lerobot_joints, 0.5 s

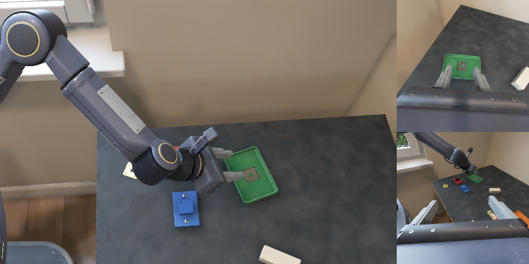R joints 6 -9 -10 121 54 61 63, 388 -162 284, 44 80 -40, 89 -43 13, 110. L joints 13 49 33 88 70 -52 95, 683 211 104, 72 27 -64, 35 -94 0, 45. Torso joints 426. Camera 558 -239 1056, 5 49 -87, 100 -3 4
{"right_j1.pos": 6.3, "right_j2.pos": -8.6, "right_j3.pos": -9.9, "right_j4.pos": 121.2, "right_j5.pos": 53.6, "right_j6.pos": 60.5, "right_j7.pos": 63.5, "right_grip.pos": 100, "left_j1.pos": 13.2, "left_j2.pos": 49.0, "left_j3.pos": 32.9, "left_j4.pos": 88.5, "left_j5.pos": 70.3, "left_j6.pos": -52.2, "left_j7.pos": 94.8, "left_grip.pos": 41, "t1.pos": 426.1}

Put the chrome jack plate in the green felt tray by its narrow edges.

{"done": true}
